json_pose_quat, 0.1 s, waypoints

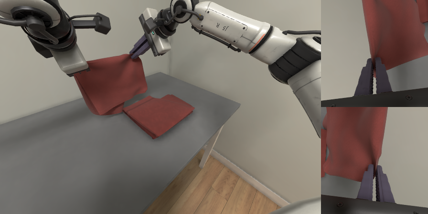R 681 -104 1066, 69 47 -55, 51 23 83, 7. L 598 86 1065, 82 11 -56, -53 -24 -82, 7. Base. Head -20 37. Camera 152 -30 1183, 75 -27 -61, -34 -94 0
{"right": {"position": [0.681, -0.104, 1.066], "rotation": [0.201, 0.448, 0.759, 0.427], "gripper": 0.007}, "left": {"position": [0.598, 0.086, 1.065], "rotation": [0.327, -0.711, 0.524, -0.336], "gripper": 0.007}, "base": [0.000, 0.000, 0.000], "head": [-0.350, 0.650]}

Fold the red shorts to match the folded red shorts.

{"right": {"position": [0.705, -0.129, 1.066], "rotation": [0.218, 0.442, 0.748, 0.445], "gripper": 0.006}, "left": {"position": [0.622, 0.062, 1.066], "rotation": [0.347, -0.699, 0.518, -0.350], "gripper": 0.005}, "head": [-0.336, 0.647]}
